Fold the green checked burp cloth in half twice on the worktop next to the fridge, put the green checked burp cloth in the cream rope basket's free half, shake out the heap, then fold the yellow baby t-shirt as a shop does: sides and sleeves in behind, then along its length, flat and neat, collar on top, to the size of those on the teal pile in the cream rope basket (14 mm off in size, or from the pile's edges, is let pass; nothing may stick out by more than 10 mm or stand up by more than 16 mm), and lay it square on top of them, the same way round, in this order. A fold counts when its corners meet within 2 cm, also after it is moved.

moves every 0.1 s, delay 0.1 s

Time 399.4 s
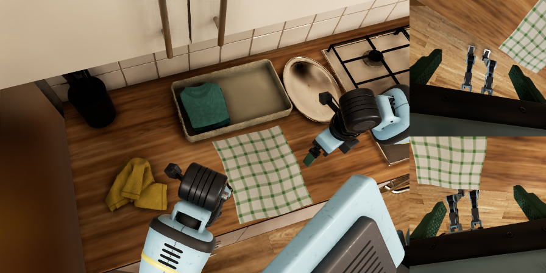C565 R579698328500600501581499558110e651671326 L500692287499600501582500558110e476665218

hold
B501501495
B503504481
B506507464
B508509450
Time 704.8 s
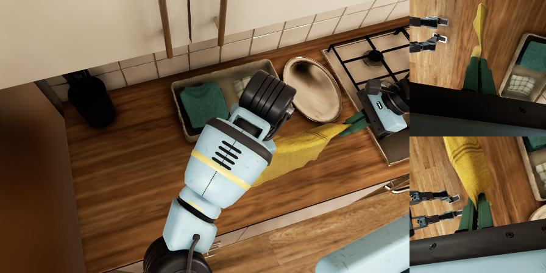C565 R583677332446583488478500598004e668679316 L520664312488599494469501595002e489636252

R500506500 L502494501499501506500e515489500
L501497501500501503500
hold
hold
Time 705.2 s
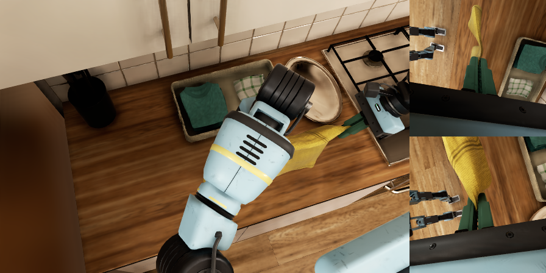C565 R583679332446583487478500597004e670681316 L521661313480598494471500596002e496631252

hold
hold
hold
hold
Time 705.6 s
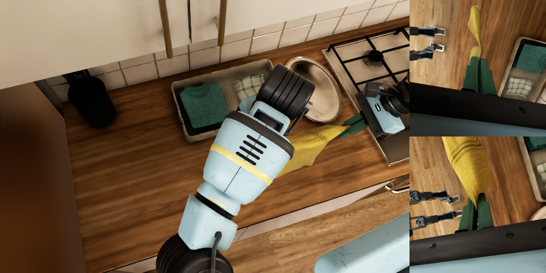C565 R583679332446583488478500598004e670681316 L521661313480598494471500596002e496631252

hold
hold
hold
hold
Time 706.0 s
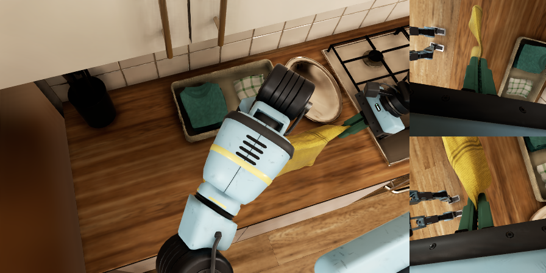C565 R583679332446583488478500598004e669681316 L521661313480598494471500596002e496631252

hold
hold
hold
hold
hold
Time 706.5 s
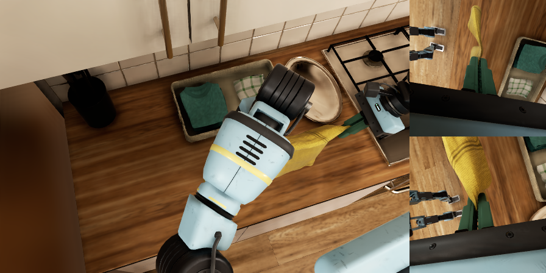C565 R583679332446583488478500598004e669681316 L521661313480598494471500596002e496631252

hold
R498506499500500502500
R496513498499500504500
R494519498499499505500
R491523497498499507500 L500500500
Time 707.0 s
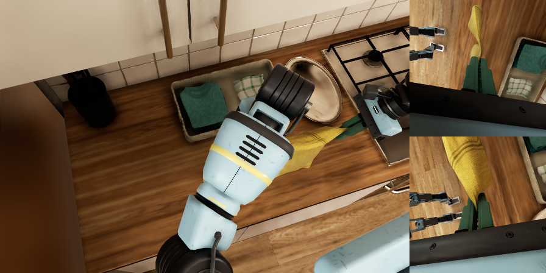C565 R582681332443581487478500598004e671684316 L521661313480598494471500596002e496631252

R488524496498499508500e508521496
R488523496498499507500
R488522496499500507500
R487524496498500508500
